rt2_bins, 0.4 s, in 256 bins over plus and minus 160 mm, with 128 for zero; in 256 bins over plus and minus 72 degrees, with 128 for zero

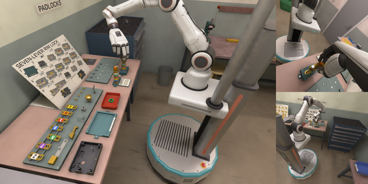R 573 -10 947, -2 2 -100, -76 65 3, 19, tips 21 46 176, 33 87 178, 9 86 178, -14 61 80, -31 59 72. Base. Camera 142 845 1443, 26 -72 -65, -93 -36 3

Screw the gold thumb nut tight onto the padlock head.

0 128 129 132 128 127 150 216 126 121 130 129 131 129 128 132 130 128 128 128 128 128 128 128 128 128
